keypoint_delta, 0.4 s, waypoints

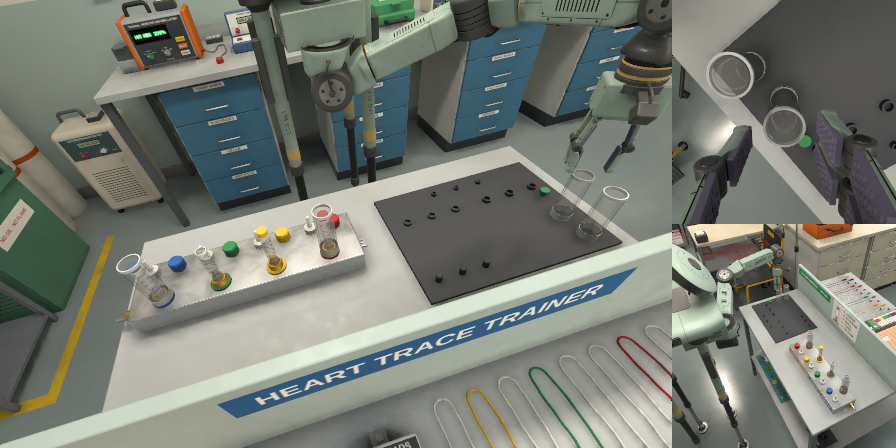R 435 371 476, 0 100 0, -93 0 37, 50. Base. Camera 521, -8 71 70, 99 11 0

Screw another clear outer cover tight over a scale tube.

R499559499501499501501499501 B500500500
